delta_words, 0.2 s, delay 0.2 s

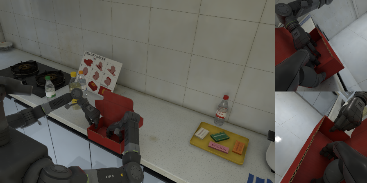R -100 884 938, 0 100 2, -84 -1 55, 71, tips 15 5 124, 21 89 125, 4 91 126, -12 90 122, -28 92 108. L -236 851 1005, 8 100 -3, -86 8 51, 0, tips 16 -44 123, 16 -64 124, 7 -46 61, -10 -43 56, -22 -42 51. Base. Camera 1702, 2 51 86, 100 -4 0

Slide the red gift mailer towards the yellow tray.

R down 11 near 1 tipleft 1 close 15t502505501i500500501m501499500r500500500l500500500 L right 3 down 18 near 4 tipnear 1 tipleft 1t501485494i500503500m500501502r500500500l501500500 B500500500
